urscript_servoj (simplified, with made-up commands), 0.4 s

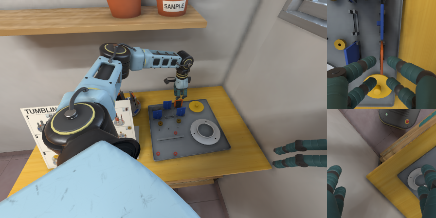R joints -46 147 65 111 -56 80 139, 401 -98 1161, 0 0 -100, -29 96 0, 112, tips 19 -66 131, 19 66 131, -19 66 131, -19 -66 131. L joints 87 59 -104 73 -87 74 72, 528 413 939, 0 0 -100, 53 85 0, 14, tips 19 15 131, 19 -15 131, -19 -15 131, -19 15 131. Torso joints 770. Base. Head 49 50. Camera 104 60 1466, 42 49 -77, 76 -65 0
right: servoj([-0.8014, 2.5596, 1.1260, 1.9303, -0.9730, 1.3997, 2.4220])
right: rq_move(0)
right: set_thumb([0.019, -0.066, 0.131])
right: set_index([0.019, 0.066, 0.131])
right: set_middle([-0.019, 0.066, 0.131])
right: set_ring([-0.019, -0.066, 0.131])
left: servoj([1.5203, 1.0295, -1.8119, 1.2795, -1.5115, 1.2876, 1.2609])
left: rq_move(222)
left: set_thumb([0.019, 0.015, 0.131])
left: set_index([0.019, -0.015, 0.131])
left: set_middle([-0.019, -0.015, 0.131])
left: set_ring([-0.019, 0.015, 0.131])
set_torso([0.770])
set_base([0.000, 0.000, 0.0000])
set_head([0.8629, 0.8708])

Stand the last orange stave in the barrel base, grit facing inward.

right: servoj([-0.8024, 2.5602, 1.1257, 1.9287, -0.9729, 1.3998, 2.4211])
left: servoj([1.4822, 1.0154, -1.8167, 1.2545, -1.5113, 1.2474, 1.2594])
left: rq_move(223)
left: set_ring([-0.019, 0.016, 0.131])
set_head([0.8604, 0.8703])
